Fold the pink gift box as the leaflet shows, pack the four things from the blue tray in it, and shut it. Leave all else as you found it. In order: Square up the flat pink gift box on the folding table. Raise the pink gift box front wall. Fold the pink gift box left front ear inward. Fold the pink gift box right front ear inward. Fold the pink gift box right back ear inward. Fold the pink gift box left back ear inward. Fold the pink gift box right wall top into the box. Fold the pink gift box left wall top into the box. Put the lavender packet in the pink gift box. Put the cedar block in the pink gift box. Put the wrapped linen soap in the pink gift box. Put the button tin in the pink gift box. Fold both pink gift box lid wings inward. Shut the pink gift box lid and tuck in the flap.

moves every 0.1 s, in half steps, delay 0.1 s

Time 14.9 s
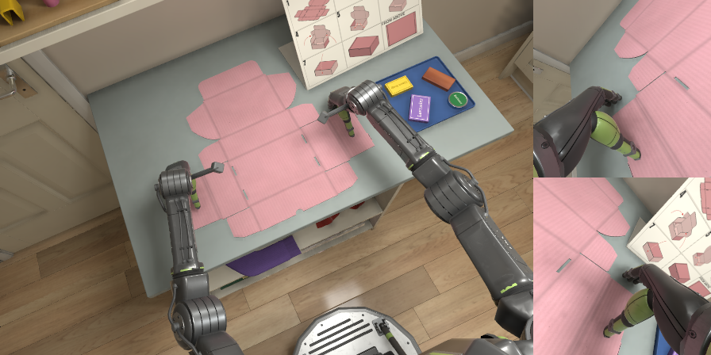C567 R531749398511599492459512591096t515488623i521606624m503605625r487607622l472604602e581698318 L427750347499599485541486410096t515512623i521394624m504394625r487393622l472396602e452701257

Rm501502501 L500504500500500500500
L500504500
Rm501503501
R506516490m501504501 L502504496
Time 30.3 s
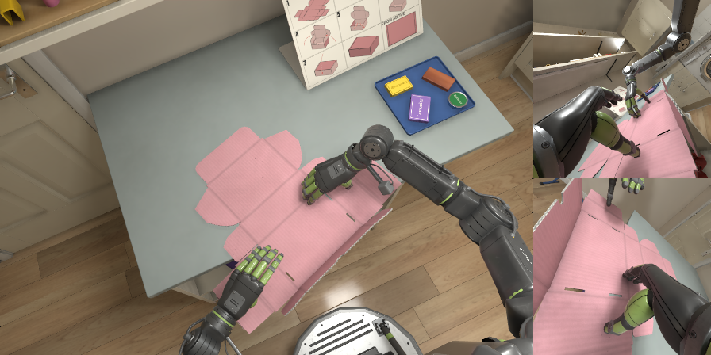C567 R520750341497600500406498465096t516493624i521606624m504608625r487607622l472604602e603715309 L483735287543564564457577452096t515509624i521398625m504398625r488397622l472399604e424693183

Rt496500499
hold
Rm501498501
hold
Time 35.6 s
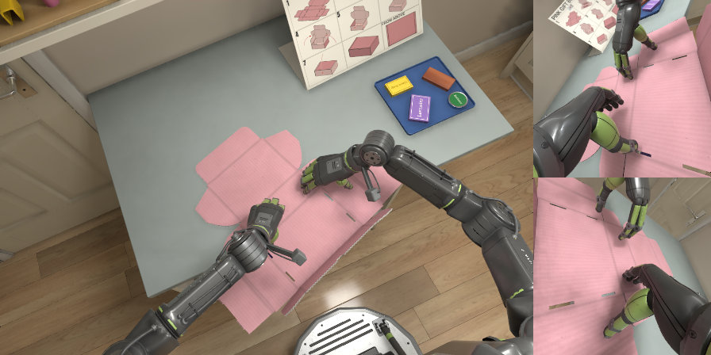C567 R519750344501600501400501495096t515488623i521606624m505604625r487607622l472604602e605716308 L486743315500600500475500403077t515499624i521407625m504407625r488407622l472405607e427681237

L502498500500500500500
L502498500
Rm497495502
Rm498496502
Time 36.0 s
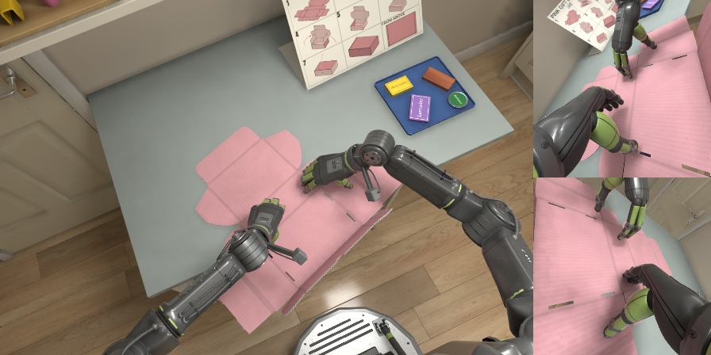C567 R519749345501600501400501496096t515488623i521606624m502604626r487607622l472604602e605716308 L486743315500600500475500403077t515499624i521407625m504407625r488407622l472405607e427681237

Rm498497502
Rm499497502
Rm499498501 L500498500
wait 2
Rm499498502 L500500500
Rm500499502
hold
R508522498
Rm499499502
Rm499499502
R506522498496502490500
Rm499500502
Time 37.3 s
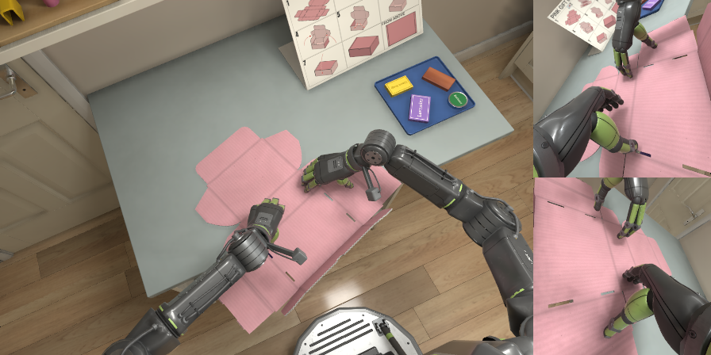C567 R520749345501600501400501496096t515488623i521606624m504605625r487607622l472604602e605716308 L486743315500600500475500403077t515499624i521407625m504407625r488407622l472405607e427681237

hold
R506522496
hold
Rm499500501
Le500512496
Le502534490
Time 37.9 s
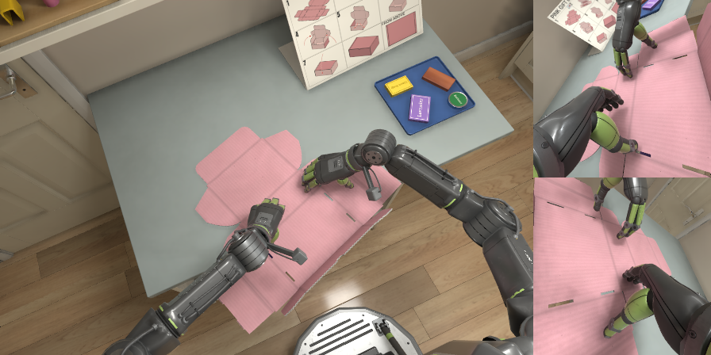C567 R520749345501600501400501497096t515488623i521606624m504606626r487607622l472604602e605716308 L486743315500600500475500403077t515499624i521407625m504407625r488407622l472405607e427682237

Rm499501501 Le507554486
Le511564484
Le515566485
Le519566485
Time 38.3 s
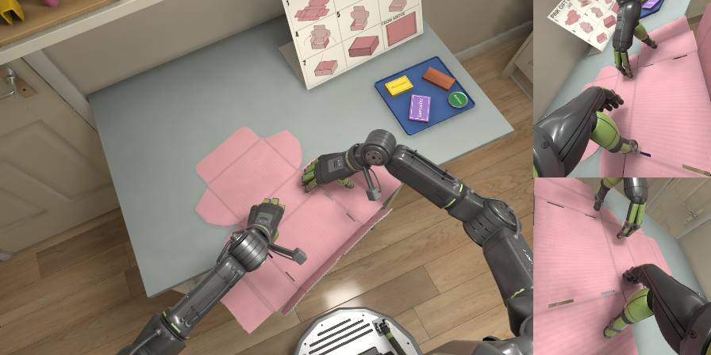C567 R520750345501600501400501497096t515488623i521606624m504606625r487607622l472604602e605716308 L486743315500600500475500403077t515499624i521407625m504407625r488407622l472405607e429694234

Le523564485
L500500498e529564487
Le535564490
Le541566490
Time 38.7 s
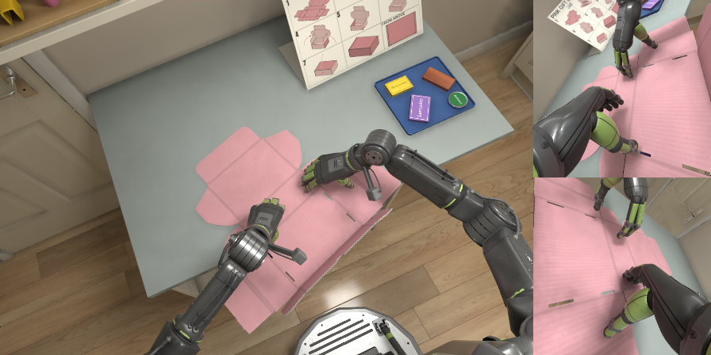C567 R520750345501600501400501497096t515488623i521606624m504606625r487607622l472604602e605716308 L486743315500600500475500403077t515499624i521407625m504407625r488407622l472405607e435708231

L500500500e544564492
Le550562494
L500500500500500502500e556560497
Le562556499
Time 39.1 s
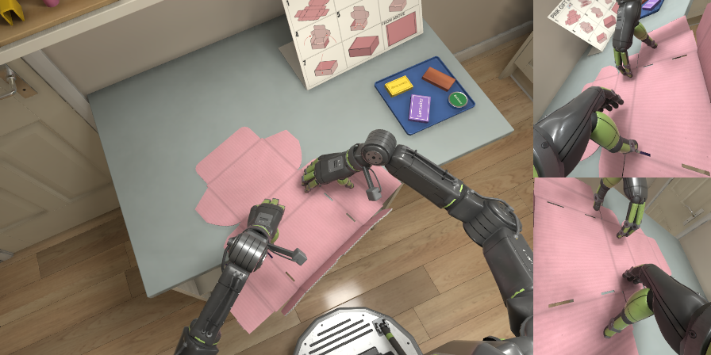C567 R520750345501600501400501497096t515488623i521606624m504606625r487607622l472604602e605716308 L486743315500600500475500403077t515499624i521407625m504407625r488407622l472405607e446722229

Le566554501
Le562544501
L500500500
L498500500
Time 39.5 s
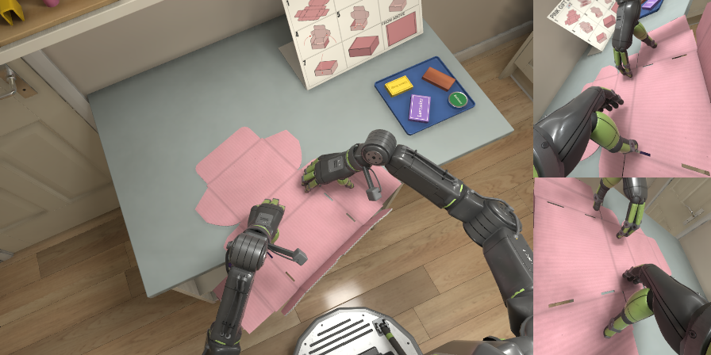C567 R520750345501600501400501497096t515488623i521606624m504607625r487607622l472604602e605716308 L486743315500600500475500403077t515499624i521407625m504407625r488407622l472405607e458731229

hold
hold
hold
hold
R504518498498502494500 L484494459506502490500t500506500i500495500m500495500r500495500l500496498e490514451
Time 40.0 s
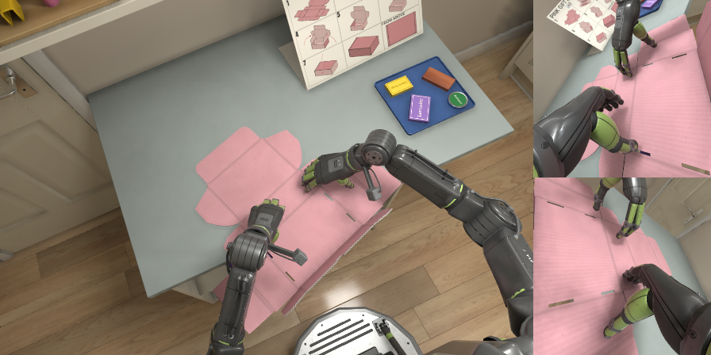C567 R520750345501600501400501497096t515488623i521606624m504606625r487607622l472604602e605716308 L486743315500600500475500403077t515499624i521407625m504407625r488407622l472405607e457730229

R506512498498502500500 L470490420515504483500
R504508496498502502500 L463488402517504481500t500504500
R502502496500502504500 L465488402517506481500
L468490404517506481500
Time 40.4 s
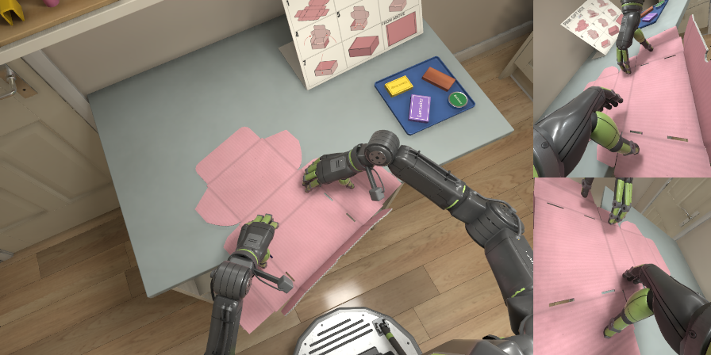C567 R520750345496600500400496497096t515488623i521606624m504606626r487607622l472604602e607718307 L480741299511599510474513404087t515505624i521402625m504403625r488402622l473404607e452733204

L474490407519506481500
R502500498498500498500 L484494407521510485500e508478362
L494498412525512489500e526476369
Rm501500499 L510502420526514493500e538474382
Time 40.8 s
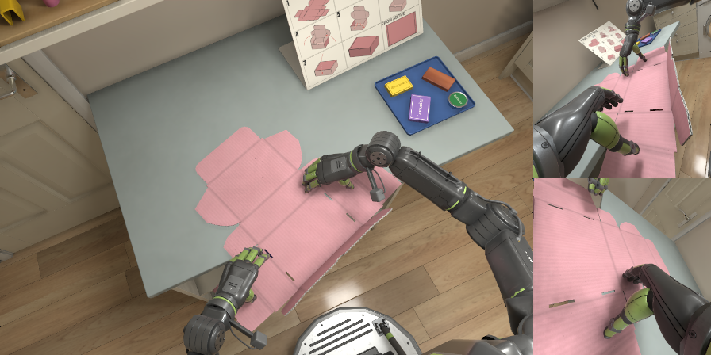C567 R520750345496600500400496497096t515487622i521606624m503607626r487607622l472604602e607718307 L476739280524594524470531410087t515505624i521402625m504403625r488402622l473404607e454729174

L523504429528516499500e547474400
Rt501501500 L531508439528518503500e556480417
L532514447526518503500
Rm501499500 L526534459522514503500
